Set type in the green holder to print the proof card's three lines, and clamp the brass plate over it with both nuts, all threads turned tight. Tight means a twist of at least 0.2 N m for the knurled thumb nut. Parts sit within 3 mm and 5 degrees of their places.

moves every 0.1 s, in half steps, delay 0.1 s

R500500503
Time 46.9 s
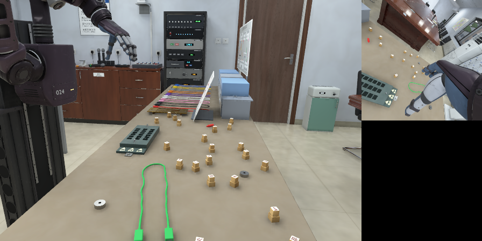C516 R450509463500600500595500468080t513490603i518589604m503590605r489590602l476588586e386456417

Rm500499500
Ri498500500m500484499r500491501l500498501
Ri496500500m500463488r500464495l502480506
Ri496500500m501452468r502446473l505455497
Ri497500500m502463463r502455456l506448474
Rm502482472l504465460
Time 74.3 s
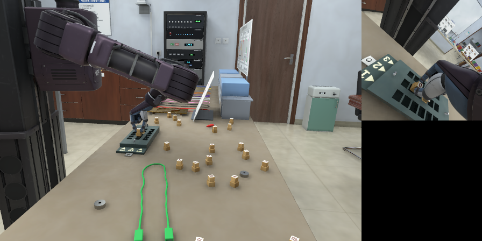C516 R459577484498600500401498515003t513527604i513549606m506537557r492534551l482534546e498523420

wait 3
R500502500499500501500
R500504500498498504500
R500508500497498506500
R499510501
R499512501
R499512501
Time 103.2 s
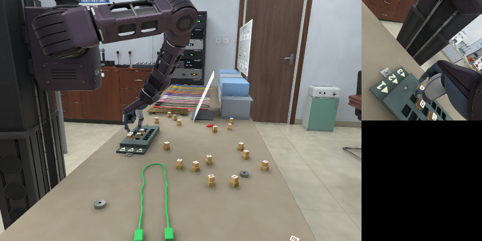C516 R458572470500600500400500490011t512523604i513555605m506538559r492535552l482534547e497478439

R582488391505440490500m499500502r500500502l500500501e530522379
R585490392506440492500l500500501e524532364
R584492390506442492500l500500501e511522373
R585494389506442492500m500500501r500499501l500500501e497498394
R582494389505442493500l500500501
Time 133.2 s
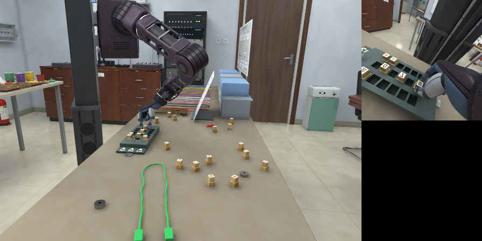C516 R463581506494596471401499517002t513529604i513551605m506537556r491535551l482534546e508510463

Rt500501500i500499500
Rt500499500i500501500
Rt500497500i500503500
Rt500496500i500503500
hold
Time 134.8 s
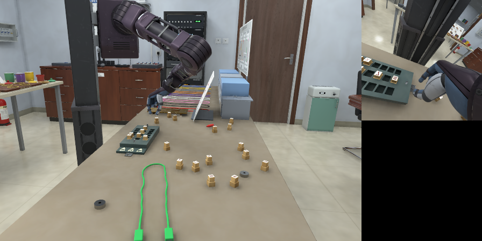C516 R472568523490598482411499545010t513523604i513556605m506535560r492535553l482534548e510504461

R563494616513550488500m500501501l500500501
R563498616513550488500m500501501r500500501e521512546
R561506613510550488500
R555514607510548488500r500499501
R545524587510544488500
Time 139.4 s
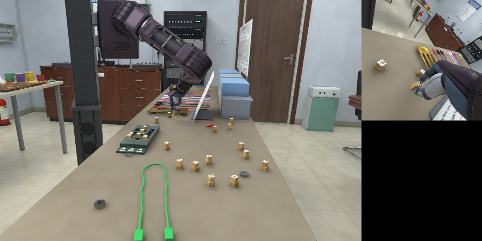C516 R492574558501600501450500587003t513527605i513550606m506537558r492533553l482533548e512514476

R449456392500456503500
R440476370500452503500
R436486366500454503500
R436492369499454501500
R434498367499454501500
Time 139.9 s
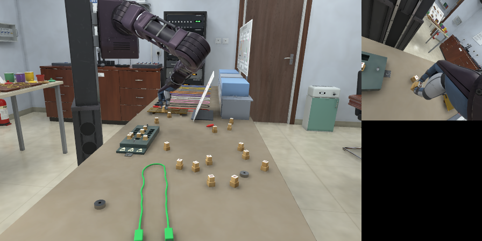C516 R479566531500600501424499565003t513527605i513550606m506537557r492534551l482533546e508502458

R436502366500454503500
R436506366500454503500
R439512369499452501500
R443520379499452501500
R457536409499460501500
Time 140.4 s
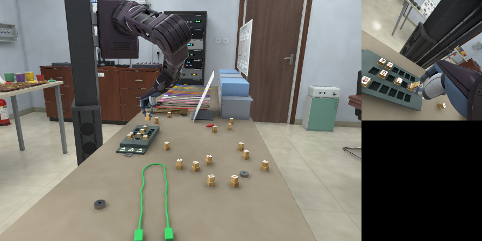C516 R465567500499600502405499532003t513527605i513550606m506537557r492534551l482533546e492492439

R470548441497470503500
R486548473499482501500e511518512
R495536491499492501500
R500520500
hold
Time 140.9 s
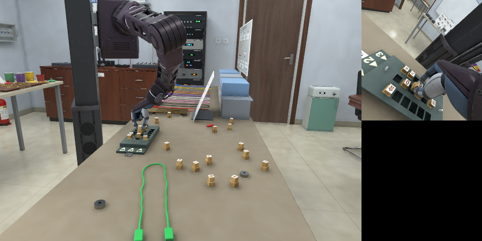C516 R460576489498600501401498515003t513527605i513550606m506537557r492534551l482533546e489492437

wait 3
R500500503
hold
hold
R501500501499502499500
R501500501497502494500
R501502501499502493500
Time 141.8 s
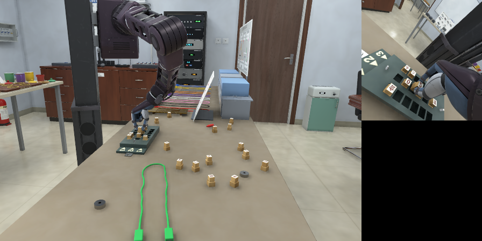C516 R460577489498600500401498515003t513527605i513550606m506537557r492534551l482533546e490493438

R500504500
R500506500
R499508501
R500510503
R500512503
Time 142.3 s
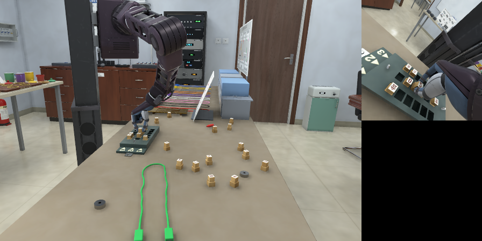C516 R460578489501600500401501516003t513527605i513550606m506537557r492534551l482533546e489493438

R499512501
R499512501
R500508503
hold
hold
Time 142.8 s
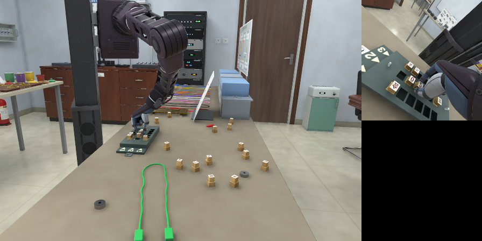C516 R460581489501600500401501516003t513527605i514550606m506537557r492534551l482533546e490495439

Rt501505499i500495499m500500499r500500499
Rt500502500i500498500
Rt500499500i500501500m500500501r500500501
Rt500497500i500503500m500500501r500500501
Rt500495499i500506499
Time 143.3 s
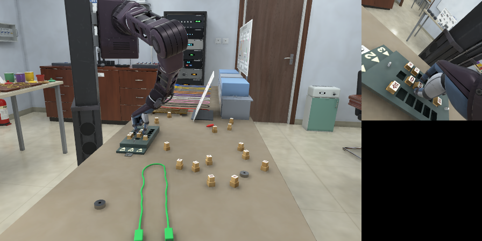C516 R460581489501600500401501516005t512526605i513550606m506537557r492534551l482533546e490495439

Rt500495499i499507499m500500502r500500502l500500501
Rt500498499i499507499m500499503
Ri499502500l500500501
R499498501t500501500m500500502r500500502l500500501
R499482501l500500501
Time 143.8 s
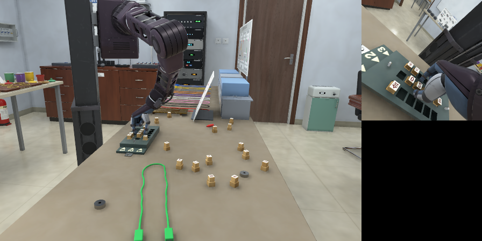C516 R460581489501600500401501516012t512522604i512557605m506536560r492534553l482533547e490495439

R501464501500504500500m499501501r500500502l500500501
R515452508500526500500m499501501l500500501
R531454513499550501500l500500501
R553464519499570501500m500500501l501500502
R567474525500576500500
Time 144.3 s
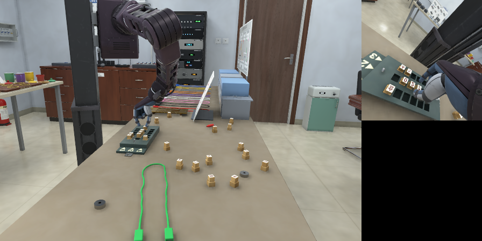C516 R464572490501600499407501536011t512522604i512557605m505537562r492534555l482533549e486488435

R578482529500578500500
R582486530500578500500
R585490530500578500500
R586492532501578499500
R584494532501576499500
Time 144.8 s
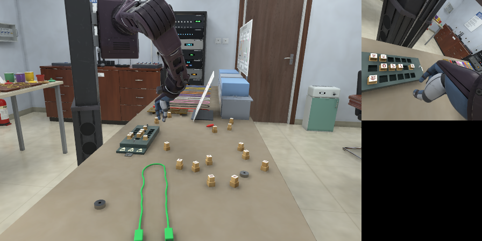C516 R483568496500600499447501585011t512522604i512557605m505536562r492534555l482533550e481482431

R581496532501574499500
R572496528500564500500
R564496525500556500500
R554498521499548499500
R547500519500542497500
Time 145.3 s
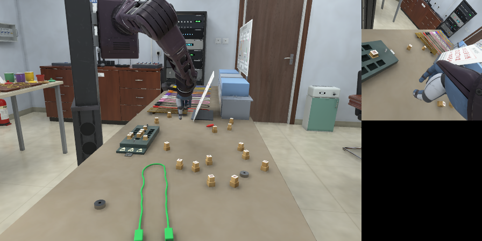C516 R501567502499600500499500600011t512522604i512557605m505536562r492534555l482533550e483482432

R540500517501538499500
R539498519501536499500
R538500517500536500500
R539500516499534499500
R539502516500536500500
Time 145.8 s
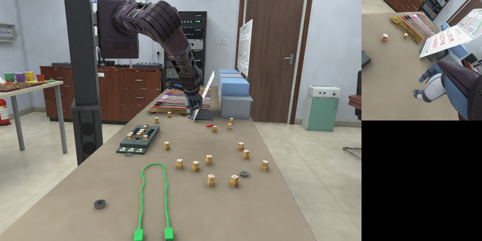C516 R511567506500600500529500596011t512522604i512557605m505536562r492534555l482533550e485484434

R542500516500538500500
R546500517500544500500
R553502519499548499500e523518516
R559504522500556500500
R564506525500564500500
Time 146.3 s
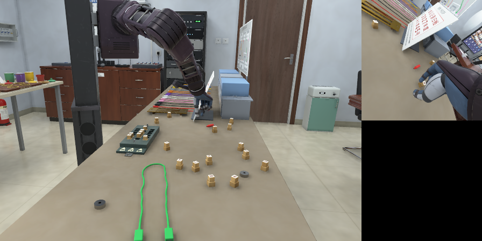C516 R522568509500600500559501580011t512522604i512557605m505536562r492534555l482533550e489488436

R567510525500570500500
R566514524499572499500
R552518520500566497500
R535522514499554499500
R515524508500534500500
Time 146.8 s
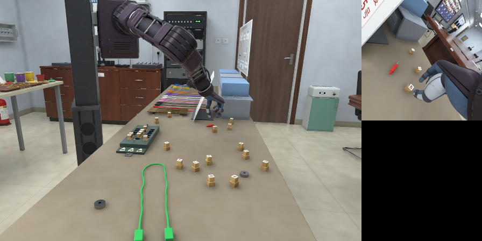C516 R536571515500600500593500538011t512522604i512557605m505536562r492534555l482533550e497499445

R507522505500518500500
R499516501
hold
hold
hold
R499516501
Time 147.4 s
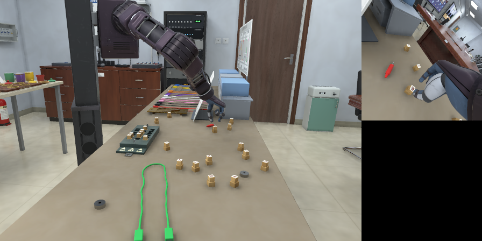C516 R538575515500600500596500527011t512522604i512557605m505536562r492534555l482533550e498504448

R497532503
R497540503
R496534504
R497526503
R499518501499500499500
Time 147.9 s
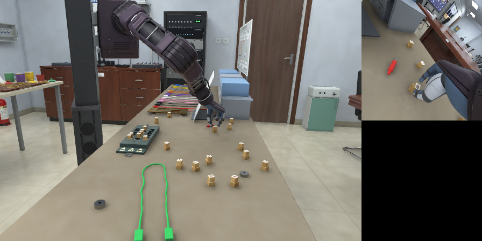C516 R537581515500600500596500527011t512522604i512557605m505536562r492534555l482533550e498507450

hold
hold
R499500501
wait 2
Rt500504500i500495500
hold
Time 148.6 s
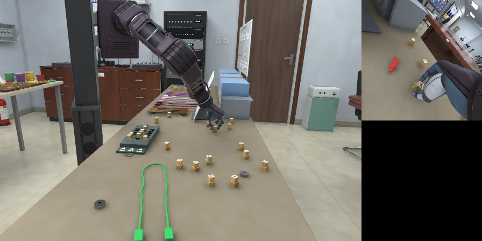C516 R537584515500600500596500527011t512522604i512557605m505536562r492534555l482533550e498509451

Ri501494500
Rt500503500i501494500
Rt500503500i501494500
Rt500499500i500498499
Rt501504499i501495498m500500499r500500499l500500499
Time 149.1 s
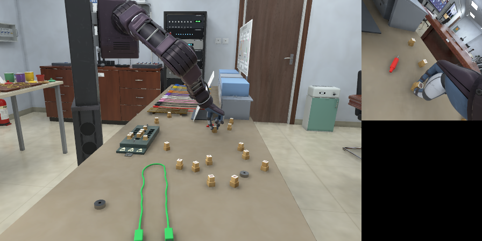C516 R537583515500600500596500527004t512526604i513550606m505536562r492534555l482533550e498509451

Rm500500497r500500497l500500498
R499490501t501507499i501495499e506488497
R499472501m500500497l500500498
R499448501500492500500m500500497r500500498l500500498
R492430500500480500500r500500498
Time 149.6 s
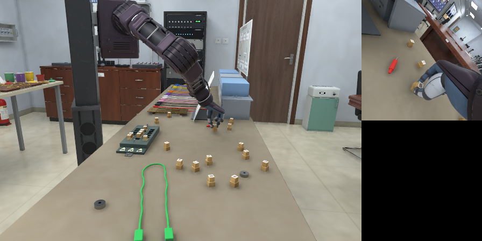C516 R537580515500600500596500527003t513527605i514549606m505537559r492534553l482533548e499507450

R479430495500460500500
R459446488500440500500
R444468484500428500500
R437480482500428500500
R440488482501434501500
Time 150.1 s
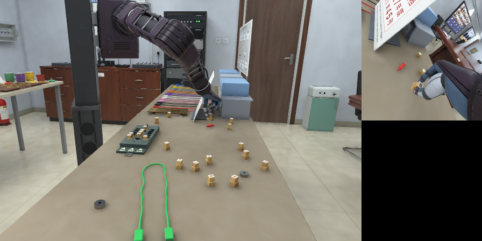C516 R529568513501600500577500563003t513527605i514550606m505537557r492534551l482533546e494495441

R445492485501442501500
R452494487501448501500
R457496488500454500500
R459496488500460500500
R462498491500464500500
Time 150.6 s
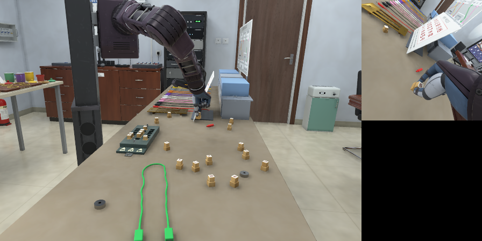C516 R518566509501600500543499590003t513527605i514550606m505537557r492534551l482533546e489487436

R465498492501466501500
R466498493500466500500
R466498490500464500500
R464500490500464500500
R461498490500462500500
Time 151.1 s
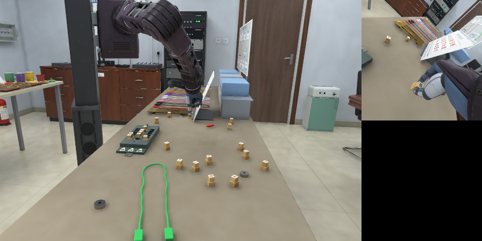C516 R509565506501600501515499599003t513527605i514550606m505537557r492534551l482533546e486484434

R455498490500458500500
R450498487500450500500
R443500485501442501500
R434500482501434501500
R427500480500428500500
